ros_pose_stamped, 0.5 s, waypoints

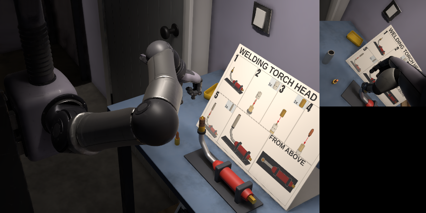R 414 -119 190, 1 0 -100, 100 3 1, 18, tips 12 18 105, 13 60 106, 5 36 62, -8 34 55. Base. Camera -160 -968 894, 40 71 -58, 87 -50 -1
pose: {position: {x: 0.4143, y: -0.1187, z: 0.1904}, orientation: {x: 0.697, y: 0.717, z: 0.003, w: 0.001}}
gripper: {position: 0.0175}
thumb: {thumb_x: 0.0123, thumb_y: 0.0183, thumb_z: 0.1047}
index: {index_x: 0.0130, index_y: 0.0604, index_z: 0.1056}
middle: {middle_x: 0.0050, middle_y: 0.0364, middle_z: 0.0620}
ring: {ring_x: -0.0082, ring_y: 0.0341, ring_z: 0.0552}
base: {forward: 0.0000, left: 0.0000, turn_left: 0.000}

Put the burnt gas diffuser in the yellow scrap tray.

pose: {position: {x: 0.4305, y: -0.1753, z: 0.1511}, orientation: {x: 0.708, y: 0.707, z: -0.001, w: -0.001}}
thumb: {thumb_x: 0.0125, thumb_y: 0.0180, thumb_z: 0.1047}
index: {index_x: 0.0125, index_y: 0.0601, index_z: 0.1055}
middle: {middle_x: 0.0049, middle_y: 0.0369, middle_z: 0.0614}
ring: {ring_x: -0.0082, ring_y: 0.0338, ring_z: 0.0549}
base: {forward: -0.0001, left: 0.0001, turn_left: 0.000}
